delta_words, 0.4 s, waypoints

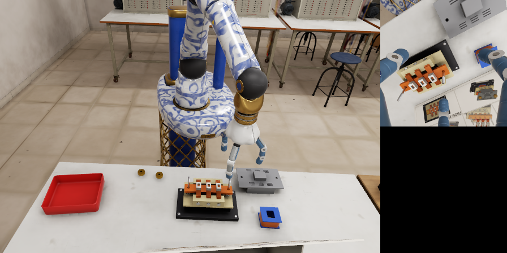R 154 537 569, 0 100 1, 52 1 -85, 111, tips 0 -63 146, 55 32 147, -55 32 147. Base. Camera 703, 2 59 81, 100 -3 0

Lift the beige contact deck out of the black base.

R left 72 down 6 near 42 cw 30 open 1t500500500i500500500m500500500 B500500500
